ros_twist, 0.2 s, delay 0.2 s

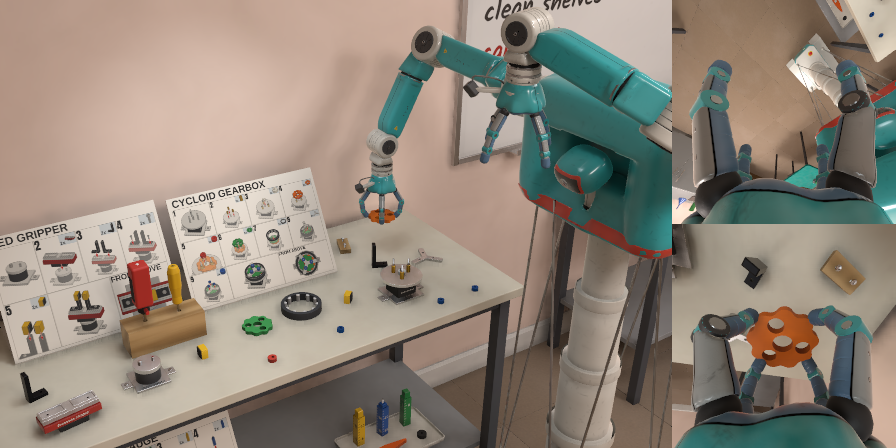R 214 -621 129, 0 0 -100, -55 -84 0, 71, tips 0 -43 123, 42 0 123, 0 41 123, -40 0 123. L 409 92 607, 0 0 -100, 0 -100 0, 126, tips 0 73 123, 73 0 123, 0 -73 123, -73 0 123. Base. Camera 1378 1093 1151, -45 -77 -45, -86 51 -1

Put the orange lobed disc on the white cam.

right_twist: {linear: {x: 0.071, y: 0.200, z: 0.067}, angular: {x: -0.02, y: -0.01, z: 0.57}}
right_gripper: {position: 0.056}
right_thumb: {thumb_x: 0.000, thumb_y: 0.000, thumb_z: 0.000}
right_index: {index_x: 0.000, index_y: 0.000, index_z: 0.000}
right_middle: {middle_x: 0.005, middle_y: 0.009, middle_z: 0.000}
right_ring: {ring_x: 0.000, ring_y: 0.000, ring_z: 0.000}
left_twist: {linear: {x: 0.000, y: 0.000, z: 0.000}, angular: {x: 0.00, y: 0.00, z: 0.00}}
left_gripper: {position: 0.126}
left_thumb: {thumb_x: 0.000, thumb_y: 0.000, thumb_z: 0.000}
left_index: {index_x: 0.000, index_y: 0.000, index_z: 0.000}
left_middle: {middle_x: 0.000, middle_y: 0.000, middle_z: 0.000}
left_ring: {ring_x: 0.000, ring_y: 0.000, ring_z: 0.000}
cmd_vel: {linear: {x: 0.000, y: 0.000}, angular: {z: 0.00}}
